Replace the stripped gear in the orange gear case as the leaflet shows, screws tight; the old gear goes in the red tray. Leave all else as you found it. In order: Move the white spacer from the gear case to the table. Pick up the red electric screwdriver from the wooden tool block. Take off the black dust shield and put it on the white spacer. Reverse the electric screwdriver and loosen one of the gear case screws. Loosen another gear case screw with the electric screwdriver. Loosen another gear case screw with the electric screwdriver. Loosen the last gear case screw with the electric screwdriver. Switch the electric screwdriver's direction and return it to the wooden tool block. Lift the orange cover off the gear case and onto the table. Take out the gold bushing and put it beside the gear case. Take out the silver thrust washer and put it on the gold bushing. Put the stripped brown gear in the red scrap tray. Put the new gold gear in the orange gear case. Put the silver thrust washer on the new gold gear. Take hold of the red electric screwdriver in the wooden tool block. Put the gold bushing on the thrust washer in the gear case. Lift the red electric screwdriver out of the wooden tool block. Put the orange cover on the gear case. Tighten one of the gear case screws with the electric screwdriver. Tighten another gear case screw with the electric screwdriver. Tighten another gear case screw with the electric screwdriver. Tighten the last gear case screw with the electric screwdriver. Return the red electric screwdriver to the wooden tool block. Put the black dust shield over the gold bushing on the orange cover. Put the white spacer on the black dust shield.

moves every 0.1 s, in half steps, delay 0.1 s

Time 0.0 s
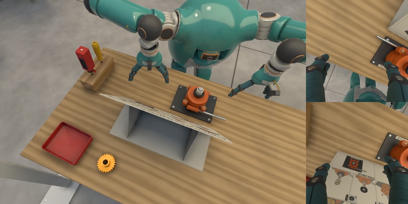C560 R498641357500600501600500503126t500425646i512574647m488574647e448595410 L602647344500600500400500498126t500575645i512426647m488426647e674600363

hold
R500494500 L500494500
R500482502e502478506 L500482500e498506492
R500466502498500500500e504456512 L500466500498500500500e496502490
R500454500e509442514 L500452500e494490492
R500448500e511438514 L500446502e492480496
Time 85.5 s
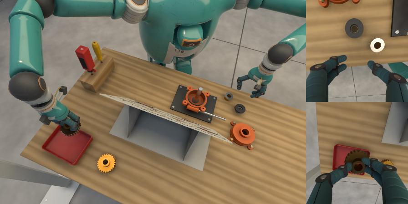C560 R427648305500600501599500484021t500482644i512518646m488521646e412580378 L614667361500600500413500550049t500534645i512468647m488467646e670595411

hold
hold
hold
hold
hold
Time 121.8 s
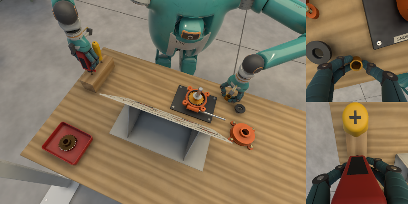C560 R430647381500600500593500463035t500475645i512527647m488527646e409585453 L596679361501600500426500567020t500519645i512482646m488483647e663603388

L473438495
L455432492
L438428488
L428426485
L424426485
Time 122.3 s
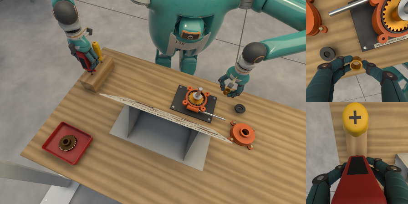C560 R430647381500600500593500463035t500475645i512527647m488527646e409585453 L586662359501600500426500567019t500518645i512482646m488483647e657597383

L424428485e435462460
L419432484500500502500
L415444484
L415462484
L426484485
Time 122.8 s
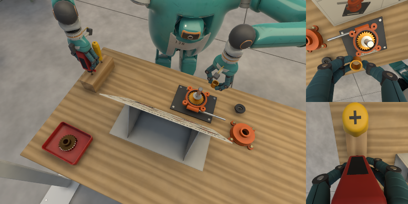C560 R430647381500600500593500463035t500475645i512527647m488527646e409585453 L564644355500600501426500567019t500518645i512482646m488483647e638588371

L452510490
L479528497
L494522499498502502500
hold
hold
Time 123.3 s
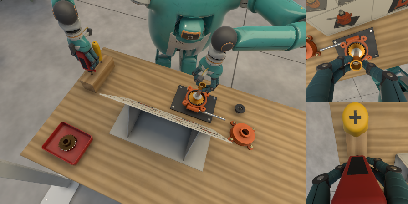C560 R430647381500600500593500463035t500475645i512527647m488527646e409585453 L553645353500600501426500567019t500518645i512482646m488483647e627590367

hold
hold
L502502500
L502506500
L500510500
L500510500
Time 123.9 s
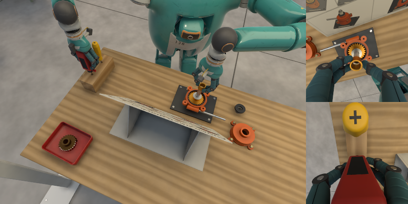C560 R430647381500600500593500463035t500475645i512527647m488527646e409585453 L553646352500600500426500568019t500518645i512482646m488483647e627590367

L500510500
L500510500
L500510500
L500510500
Rt500530488m500474490 L500508500
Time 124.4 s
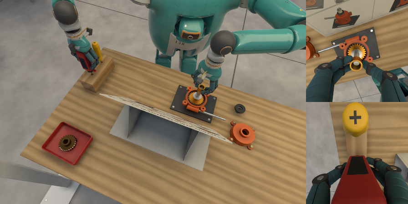C560 R430647381500600500593500463035t500475645i512527647m488527646e409585453 L553649352500600500426500568019t500518645i512482646m488483647e627592367

hold
hold
hold
L500520500
L500542500500498498500
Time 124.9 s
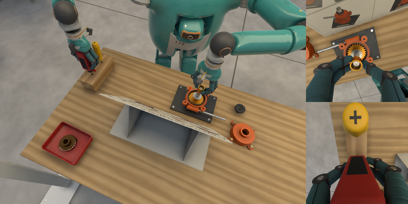C560 R430647381500600500593500463035t500474645i512527646m488527646e409585453 L553650352500600500426500568019t500518645i512482646m488483647e627592367

L500550500
L500542500t500492497i500506498m500507498
L500526500t500497499i500502499m500502499
L500512500t500501500i500499500m500499500
Lt500502500i500498500m500498500
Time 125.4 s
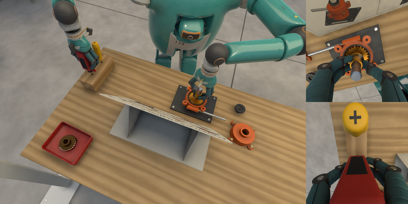C560 R430647381500600500593500463035t500474645i512527646m488527646e409585453 L553660352501600500426500567020t500519645i512482646m488482647e627598367

Lt500503500i500497500m500497500
Lt500504500i500496500m500496500
Lt500508500i500492500m500491500
hold
L500498500t500502500i500498500m500498500
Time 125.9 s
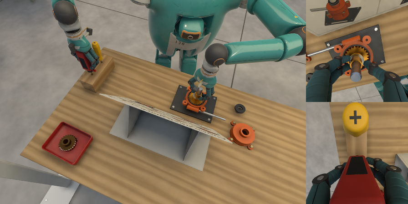C560 R430647381500600500593500463035t500474645i512527646m488527646e409585453 L553661352500600500426500567033t500526646i512475646m488475647e627598367

L500480500t500507500i500493500m500493500
L500456500t500508500i500492500m500492500
L502436500
L502430500
L516440486
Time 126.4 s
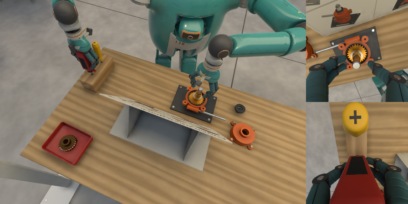C560 R430647381500600500593500463035t500474645i512527646m488527646e409585453 L553650352500600500426500567051t500535646i512466646m488466647e627594367

L538458469e526472511
L557486455
L570508445
L573524440
L573528438
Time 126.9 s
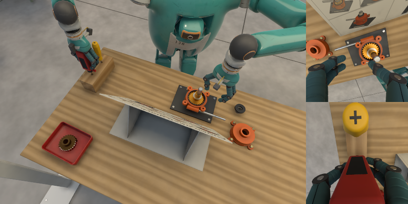C560 R430647381500600500593500463035t500474645i512527646m488527646e409585453 L566645341500600500426500567053t500536646i512466646m488465647e635589370

L573528438
L573530440500500500500
L573530442
L573530442
L569528443
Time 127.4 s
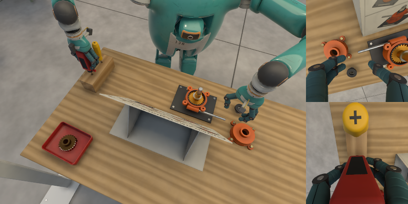C560 R430647381500600500593500463035t500474645i512527646m488527646e409585453 L586653325500600500426500567053t500536646i512466646m488465647e643594373

L566526445
L555522455
L538516467
L520508481
L507502495
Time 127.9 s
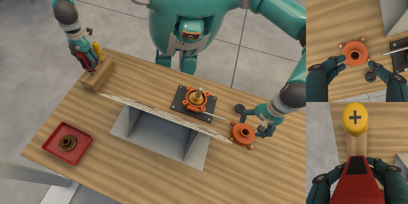C560 R430647381500600500593500463035t500474645i512527646m488527646e409585453 L601659312500600500426500567053t500536646i512466646m488465647e644598374

hold
hold
L498500500500500502500
hold
hold
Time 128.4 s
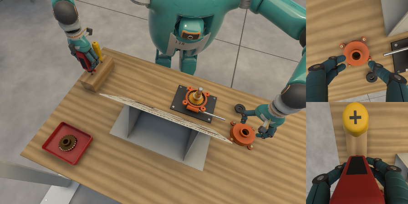C560 R430647381500600500593500463035t500474645i512527646m488527646e409585453 L601659312500600500426500567053t500536646i512466646m488465647e645598374

L500520500500502498500
L500538502
L500548502
L500548500t500496500i500504500m500504500
L500544500t500495500i500505500m500505500
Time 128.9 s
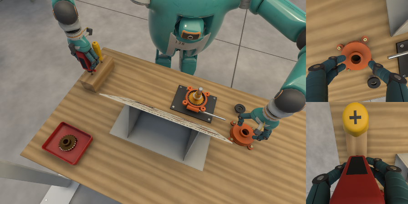C560 R430647381500600500593500463035t500474645i512527646m488527646e409585452 L601667312500600500426500568053t500535646i512466646m488465647e644601374

L500532500t500495500m500505500
L500518500t500495500i500505500m500506500
Lt500495500i500505500m500506500
Lt500495500i500505500
Lt500495500i500505500m500501500
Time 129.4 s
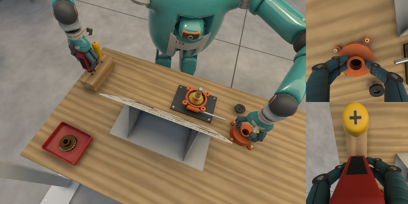C560 R430647381500600500593500463035t500474645i512527646m488527646e409585453 L601672312501600500426501568040t500529646i512472646m488471647e644605374

Lt500495500i500505500
Lt500497499i500501500m500503499
Lt500494498i500505499m500507499
Lt500490497i500508498m500511498
L500498500t500490497i500509498m500510498
L500476502t500489497i500509498m500510498
L498450502
L487428510
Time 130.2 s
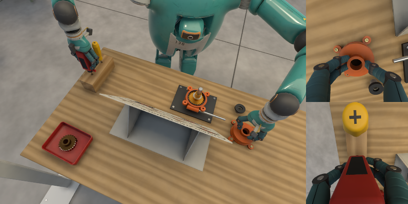C560 R430647381500600500593500463035t500474645i512527646m488527646e409585453 L601669312501600500426500568034t500525645i512475647m488473647e644604374

L472420522
L458420535
L445424545e496456500
L434436555
L427446560
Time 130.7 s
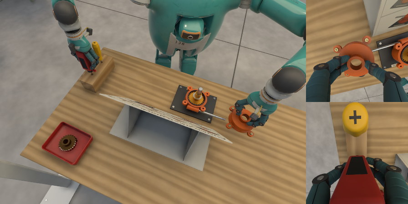C560 R430647381500600500593500463035t500474645i512527646m488527646e409585453 L591649321500600499426501568034t500525645i512475646m488473647e645594374

L425456562
L423460564
L421464564
L419470565
L419478565500498502500
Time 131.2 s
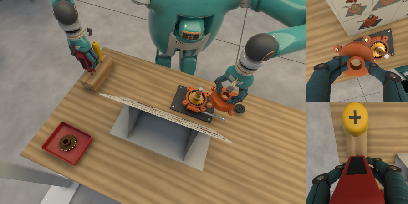C560 R430647381500600500593500463035t500474645i512527646m488527646e409585452 L569638339500600500426500568034t500525645i512475646m488473647e638587372

L423486562
L440504550
L460522533
L480536517
L493538507e496516497
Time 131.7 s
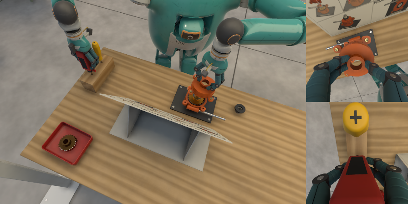C560 R430647381500600500593500463035t500474645i512527646m488527646e409585452 L553639352500600500426500567034t500525645i512475646m488473647e627586368

L500524502e502506500
L500506500
hold
hold
hold
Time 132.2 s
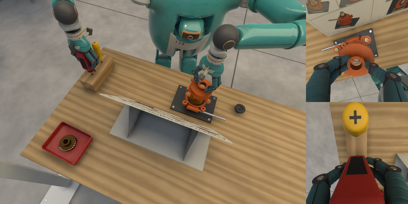C560 R430647381500600500593500463035t500474645i512527646m488527646e409585453 L553644352500600500426500567034t500525645i512475646m488473647e627588368

hold
L500520500
L498538498
L498544500
L500536500
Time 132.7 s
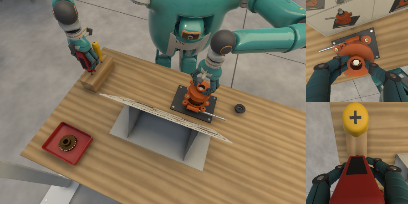C560 R430647381500600500593500463035t500474645i512527646m488527646e409585453 L553648352500600500426500567034t500525645i512475647m488473647e627590367

L502522502
hold
L500498500
hold
hold
L500502500
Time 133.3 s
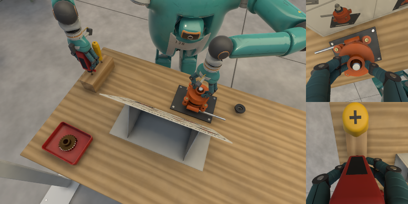C560 R430647381500600500593500463035t500474645i512527646m488527646e409585453 L553653352500600500426500567034t500525645i512475646m488473647e627593367

L500506500
L500510500
L500510500
L500508500500500498500
L500508500
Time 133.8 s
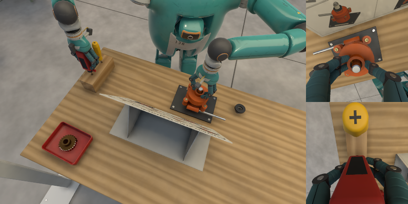C560 R430647381500600500593500463035t500474645i512527646m488527646e409585453 L553655352499600500426500567034t500525645i512475647m488473647e627594367

L500508500
L500508500
L500508500
L500510502
L500510502
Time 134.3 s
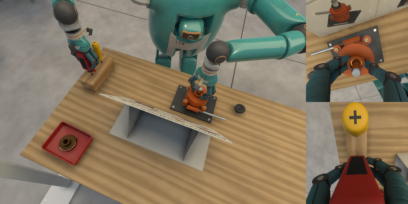C560 R430647381500600500593500463035t500474645i512527646m488527646e409585453 L553658352500600500426500567034t500525645i512475646m488473647e626596367

L500508500
L500508500
L500510500
R500500500 L500498500
hold
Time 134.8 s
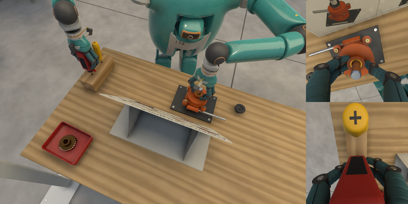C560 R430647381500600500593500463035t500474645i512527646m488527646e409585452 L553659352500600500426500567033t500525645i512475646m488473647e626597367

hold
hold
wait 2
R500476500 L500500500500502500500t500492497i500506498m500507498
R500454500 L500500500500504500500t500497499i500502499m500502499
R502444500 Lt500501500i500499500m500499500
